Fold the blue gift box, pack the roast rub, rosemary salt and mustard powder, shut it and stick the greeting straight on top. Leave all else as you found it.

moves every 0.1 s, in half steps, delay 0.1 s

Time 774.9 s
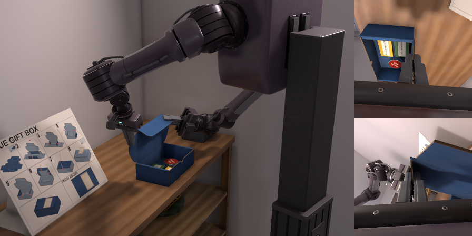C520 R486662692415472456461590519002e588614682 L461670649514594530410500544002e456586556

R504500499500500500536
hold
L503498500
hold
hold
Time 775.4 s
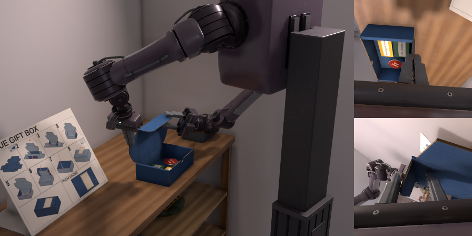C520 R487662692415472456460590519044e588614681 L461670649514594530410500544002e456586556

hold
R503498497
hold
hold
R504498499
R515502505
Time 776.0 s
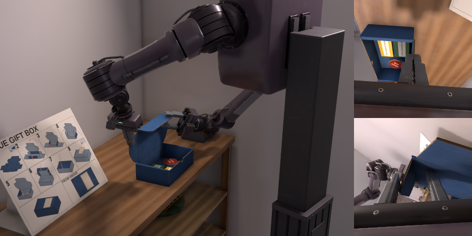C520 R487662692415472456460590519044e588614682 L461670649514594530410500544002e456586556

R530508513
R544512522499502496500
R549512528498504491500
R538508528495506483500
R521500521492506475500
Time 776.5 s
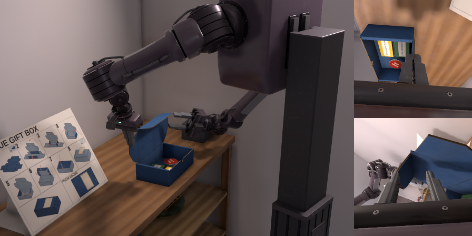C520 R496665697412476458466592519044e593614683 L461670649515594530410500544002e456586556

R508494515490508471500
R501494510491508468500
R499494511491508465500
R499494511491510465500
R499494511491510465500
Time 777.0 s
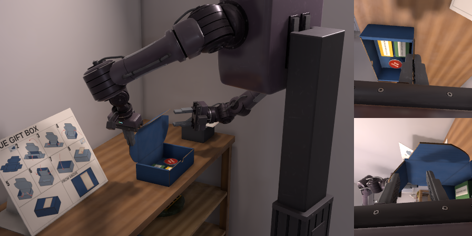C520 R497665702406500467496599511044e610606692 L461670649515594530410500544002e456586556

R501494510491508465500
R501494510492508467500e515460529
R501494510492510467497
R502494511491510465497
R502494511489508467500
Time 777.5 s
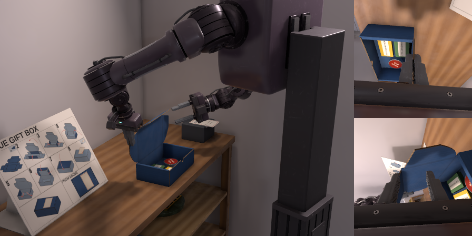C520 R497664705407527474528596501044e618595700 L461670649515594530410500544002e456586556

R502494509489508467500
R502494509491508465500
R504494510492510467500
R504494510492510467500
R505494509491508465500
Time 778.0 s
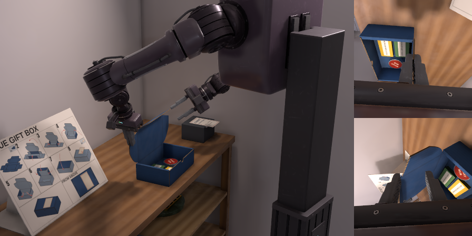C520 R498663708418553478556582488041e618587704 L461670649515594530410500544002e456586556

R505492509491508465500
R504492507491508465500
R504492507489510467500
R505492509489510467500
R508492509491508465500
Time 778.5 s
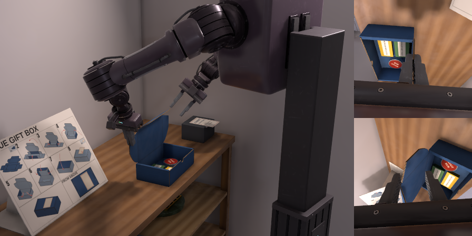C520 R499661711437575478578558475041e612583708 L461670649515594530410500544002e456586556

R507492507491508465500
R505492506492508467500
R507490505491508465500
R508490506491510465500
R508490506491510465500
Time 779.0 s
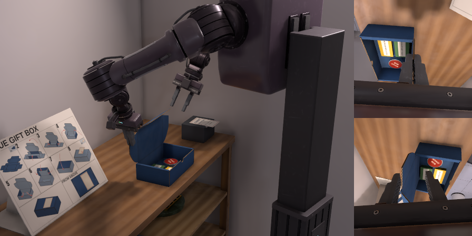C520 R500659714462589474589528464041e598579711 L461670649515594530410500544002e456586556

R504490504492508467500e411470496
R489494499492506473500e404464489
R475500496494506478497e399470480
R465514488497504487497e408482472
R461528484500502494500e423496467
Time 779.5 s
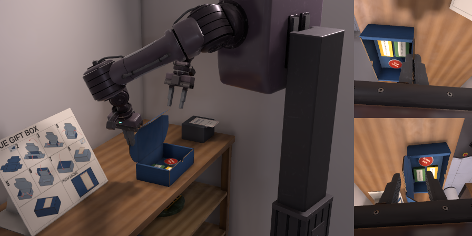C520 R497659715484594469590501456041e576572709 L461670649515594530410500544002e456585556

R471540480
R487546479
R497538484
R501524489
R502512493
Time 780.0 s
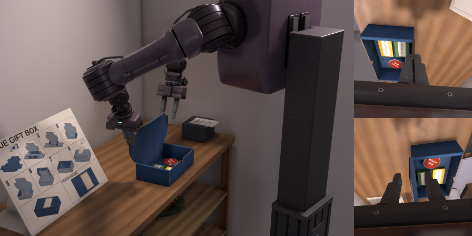C520 R490669711485594469590500456038e564575703 L461670649515594530410500544002e456585556

hold
hold
R504498496500500500462
hold
hold
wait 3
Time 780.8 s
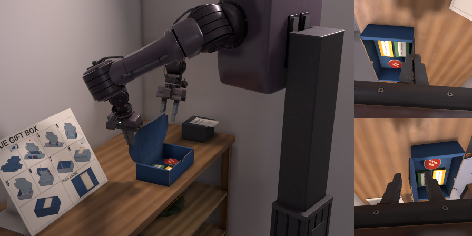C520 R490670710485594469590500456031e563575702 L461670649515594530410500544002e456585556

hold
hold
hold
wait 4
R501498499
hold
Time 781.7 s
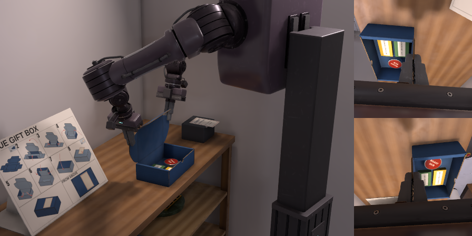C520 R490670710485594469590500456002e563575702 L461670649515594530410500544002e456585556

hold
hold
R510498494500514500507 L507498496501484499507
R515498492500530500500 L512498495503468500500
R518498490500536503500 L516498494501464501500
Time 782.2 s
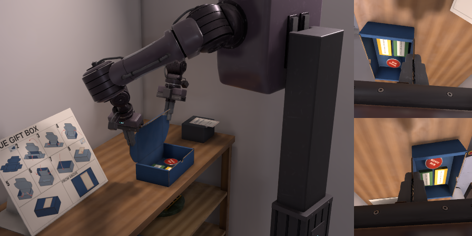C520 R491670710483594471586500449002e565576703 L461670649512594531407500536002e457586555

R518498490500536503500 L517498495503464500500
R513498491499536501500 L516498497503464500500
R512500489499538501500 L514498498501464501500
R511500488500538503500 L514500498501464501500
R511500488500536503500 L514500498503464500500
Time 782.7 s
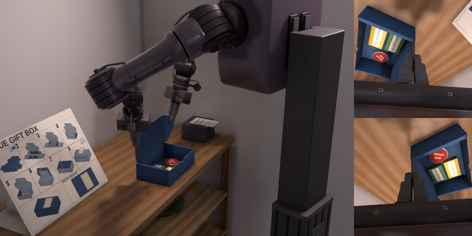C520 R494670708472594479564502423002e581581707 L465670648499594535400498503002e459589551

R511498488500536503500 L517498498504464502500
R512498487500536506500 L517498501503464503500
R511500485500536506500 L517500501503464503500
R508500485500536506500 L517502501503464503500
R508500485500534506500 L517502501505464503500e509516513
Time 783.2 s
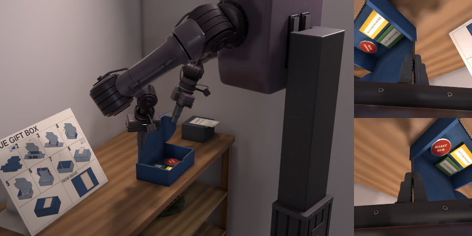C520 R496671705464593491533504406002e593585708 L469671648485593534405496468002e461593550

R508500485500534506500 L515502502505464503500
R508502485500536506500e519508497 L515502502505466503500
R505502485498536507500 L517502504505466503500
R505502485499536508500 L517502504505464503500
R505500485499534508500 L515502505507464505500
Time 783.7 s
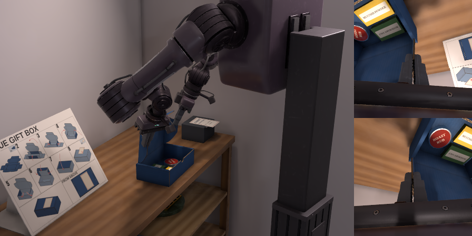C520 R498671701457590504499505400002e600588706 L473671650470590531422495438002e465599554

R505502482498534510500 L514502504507466505500
R504502483498536510500 L514502504507466505500
R504502483498536510500 L512504505510464505500
R502502485498534510500 L514504506510464505500
R502504485497534511500 L514504506510466505500
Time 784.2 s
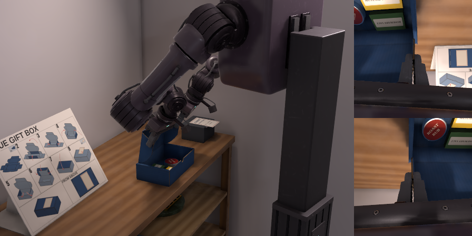C520 R499672697453587519466502406002e605593703 L477672651457587525447498415002e473607558

R502504485498532513500 L514504506512468508500
R508508485504520520500e517502495 L517508501513480515500
R514514485510506526500 L519514494516494524500
R518520487514498531500 L520520490515502529500
R521522487515498532500 L519522488515502532500
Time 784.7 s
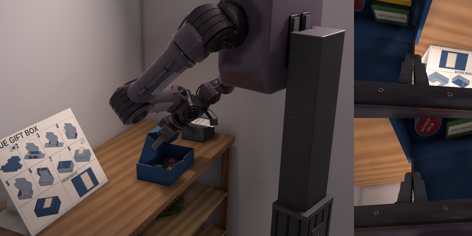C520 R501675694443576531448496414002e610595701 L481675652440576525464503407002e471605566

R519524488517498531500 L519524488515500532500
R518524490517498531500 L516526488515500532500
R515524492517500531500 L513526491515502529500
R512522492515500529500 L512524492514500528500
R507518493513500523500e483534472 L509522492513500523500
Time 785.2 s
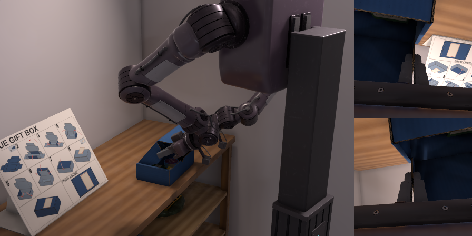C520 R506682692423550540451494413002e612601696 L485682650421549535462505408002e472597587

R506514495509500519513e482528476 L509518492509500519500
R504508496505500512500 L506510495505500512500
hold
hold
hold
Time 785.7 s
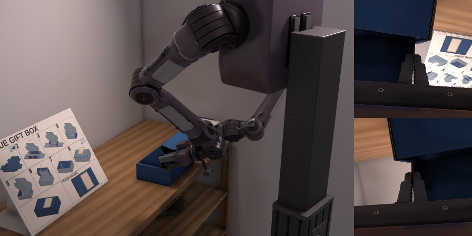C520 R507685691418537543452493413013e609607690 L486685649415537538462506408002e480600594

hold
hold
R499498496
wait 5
R497498497
R496498496
R497498497 L500500497
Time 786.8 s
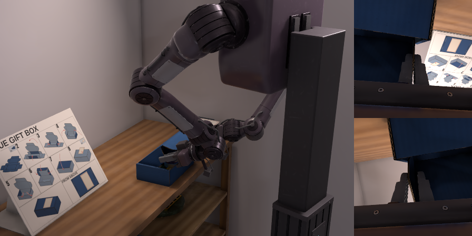C520 R507685691418538543451493413015e609607690 L486685649415537537462506408002e480600594

hold
hold
R503498497
R513492491
R528486486501498499500
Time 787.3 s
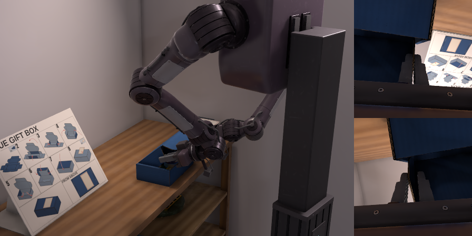C520 R507685691418537543451493413015e609607690 L486685649415537537462506408002e480600594

R539480490503492495500
R545476500505486490500
R537478518506480486500
R525478528507474483503
R511476525507470481500
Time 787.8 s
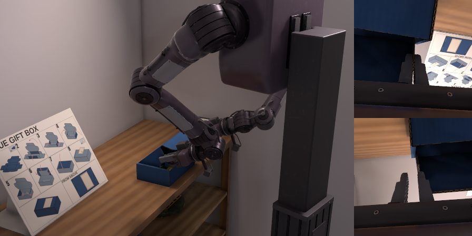C520 R517679692416543534462500407015e618599696 L486685649415537538462506408002e480600594

R505476514508470479505
R499474508508470479500
R497472505507470481503e510442526
R496470504507470481500
R496472504507472481503
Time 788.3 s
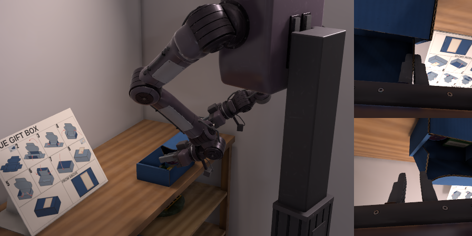C520 R517672696419557514491512401022e624581705 L486685649415537538462506408002e480600594

R496474501508472479500
R495478497508470479506
R489482488507470481500
R487486482507472481506
R486488478508470479500
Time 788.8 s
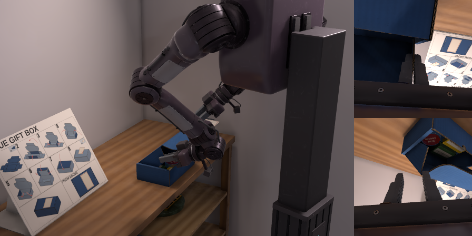C520 R515667696430571497521517404037e625572708 L486685649415537538462506408002e480600594

R486488475508470479506
R486488475507472481500
R486490475507472481505
R487490477508470479500
R486492475508470479504e436490512
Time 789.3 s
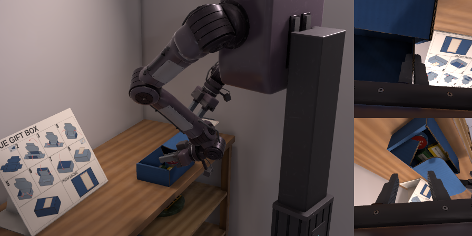C520 R512664690447583486550517415048e615570712 L486685649415537538462506408002e480600594

R485496471508472479500e429490510
R485502468507472481503e425492505
R482508465507470481500
R482510465510470481504
R482510462510472481500
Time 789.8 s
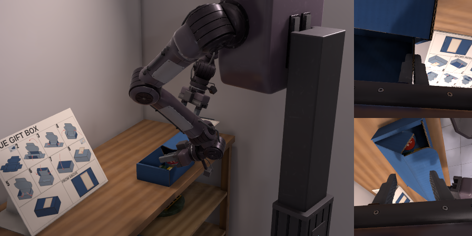C520 R507665682468593480574511434059e596567714 L486685649415537538462506408002e480600594

R482510462507472481500
R485512465507474481500
R485514471508478485500
R487520474505484490500
R491524478502492496503
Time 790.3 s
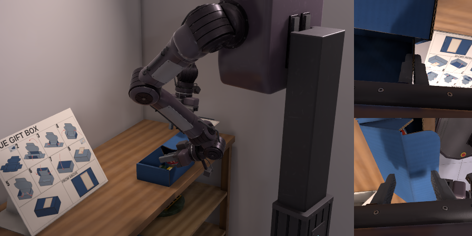C520 R502668674489598481589501454059e574568710 L486685649415537538462506408002e480600594

R495522486
R498514491501500499500
R500506494
R502502496500500500500
R501500499
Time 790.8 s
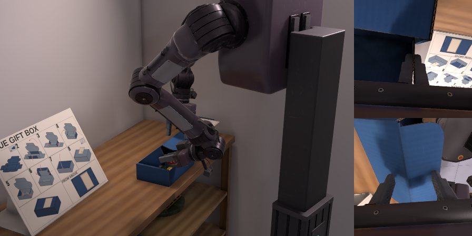C520 R501673671491598482590500456062e569570707 L486685649415537538462506408002e480600594

hold
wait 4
R501500499
R503500500
hold
hold
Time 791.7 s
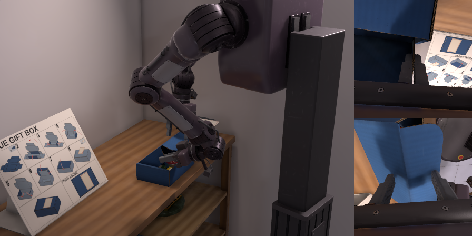C520 R501673672491598481590500456062e569570707 L486685649415537538462506408002e480600594

hold
L500500497501500499513
hold
hold
hold
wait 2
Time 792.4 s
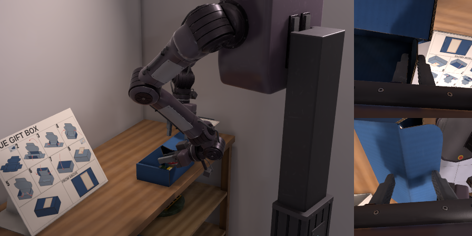C520 R501673672491598481590500456062e570570707 L486685649415537538462506408015e480600594

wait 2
L509496495
L523490487
L530484471499502496500
L524480452498502489500
L499480448497504481503
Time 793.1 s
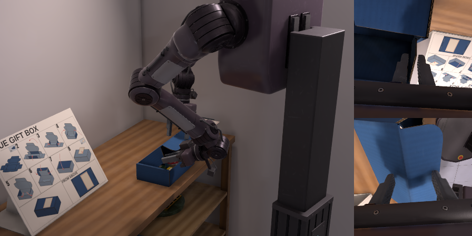C520 R501673672491598481590500456062e570570707 L490683646416539538461507408015e479600593

L470486460496506474500
R500504497502500506500 L447492480493508468505
R504514496509500516500 L439494498492508467500
R510522494511500525500 L441496512492508464506
R513524494512500529500 L445498522492510464500e455458419
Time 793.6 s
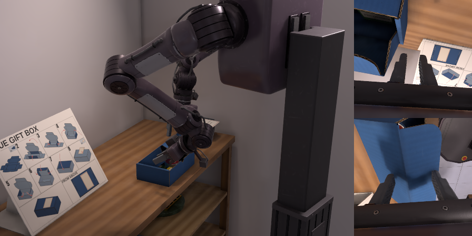C520 R501674671486598484590506456062e572571708 L481680638431561540458512410020e462587582

R512518495510500523500 L450498531494510466509e473488403
R506508498 L451502538495510464500e492510413
R501502499501500501500 L449506542494510466509e499508450
L449508542492510464500e498498486
L459512547492510464512
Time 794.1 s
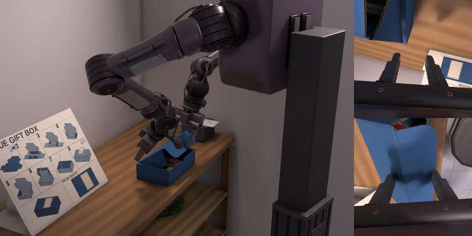C520 R503678670471595491588523457062e580574710 L467680647459582540455520413044e455583562

L470516553492508464500
L488524562494508463516
L499532571494510463500
L513540572494510466513
L526548568493508468500
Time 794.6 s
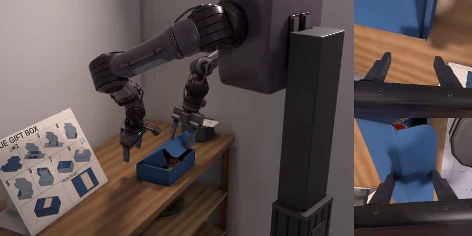C520 R503678671471595491588522457062e580574710 L459687663493593535457529415072e458585573

L537552553494506476500
L545548535497504484500
L539538516499502490500
L524520503
L512508495500500500503
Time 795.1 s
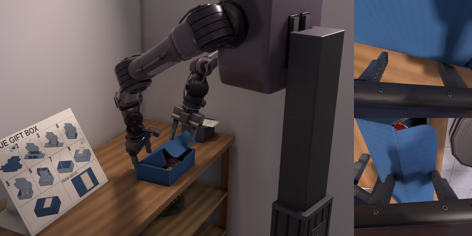C520 R503678671471595491588522457062e580574710 L469700677515594531459534416083e472592593

hold
hold
hold
hold
hold
hold
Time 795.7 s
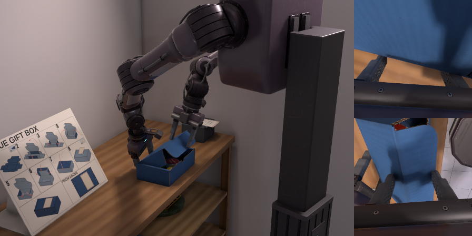C520 R503678671471595491588522457062e580574710 L470701676515594531459534416086e473593594

hold
L502496496
hold
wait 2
R496506501505500509500
R488514505509500516500
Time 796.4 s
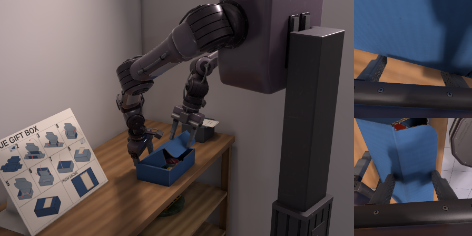C520 R503678671470595491587523457062e580574710 L470701676515594531459534416086e472593593

R483516507504500510500
R477514510499500499500e472504490 L500498497
R472514511495500488500e454500485 L500498497
R472514511493500483500
R486516505491500484500
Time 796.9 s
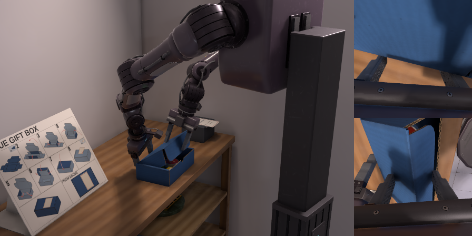C520 R498683674471595491588523458062e576576708 L470701676515594531459534415086e472593593

R500520497495500488500
R510524494500500497500
R515526492501500504517
R518526490499500501500
R523524487496500493531
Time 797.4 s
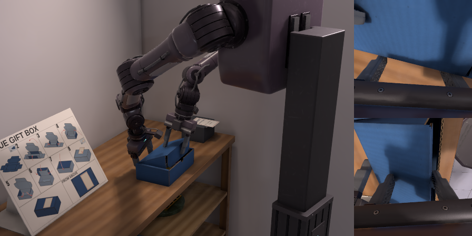C520 R497687673474596489588519457063e573578706 L470701676514594531459534415086e472593593

R528520486494500484500
R525514486490500480500 L499496496
R513510491493500483500 L492484494e491488502
R507512496496500490500 L485470489e479480492
R504512496 L477448483e466472477
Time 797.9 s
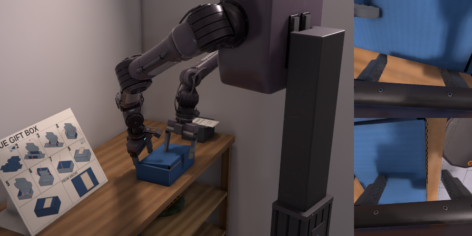C520 R502691671485598484590507456094e570580704 L469699676515594531459534416086e471592593

R504510496 L477430477500500500497e458466468
L483424478497504503500
R506502498 L496430480495508507500
R507494499 L505446485491512514500
R511482501 L515464487486516518500
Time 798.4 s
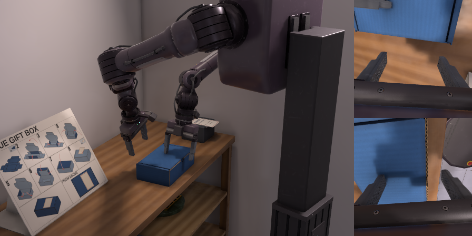C520 R502692671485598484590506456094e569581703 L465681671512595528454530417083e461583584

R521464508 L522474489485520522497
R532452515 L525478489484522525500
R540450518e535462528 L523480487485520522497
R543454518e537468523 L520480490486518520500
R535466515e532476517 L513486491489514515497
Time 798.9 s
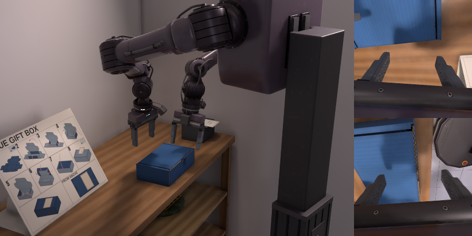C520 R509682675486598484590506456094e577574708 L470675668496599514435508424077e461577590

R522480510e519486510 L509490492492508509500
R510490502 L503496495497504505497
R503496497
R500498497 L500500497500500500497
hold
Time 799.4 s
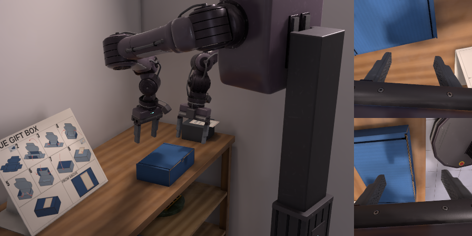C520 R513678677486598484590506456094e582571711 L471673667490599510431500428068e462575594

L503498497500500500497
hold
L503498497500500500497
L500498497
L500498497500500500497
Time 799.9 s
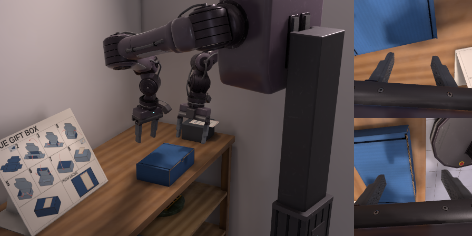C520 R513678677486598484590505456094e582571711 L472673667490599510431500428062e462575594

hold
L500498497500500500497
hold
L501500499500500500497
hold
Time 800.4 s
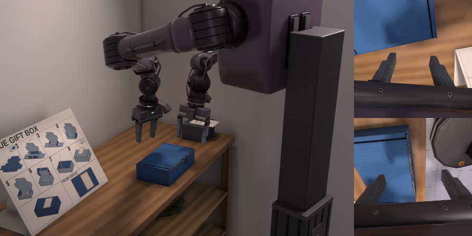C520 R513678677486598484590505456094e582571711 L471673667490599509431500428053e462575594

L502498496500500500497
hold
L500498497501500499497
hold
L502500496500500500497
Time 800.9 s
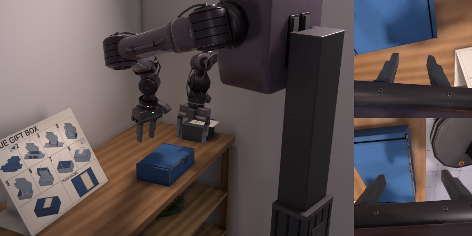C520 R513678677486598484590505456094e582571711 L471673667490599510431500428047e462575594

hold
L501498499500500500497
L501498499
L500498497500500500497
hold
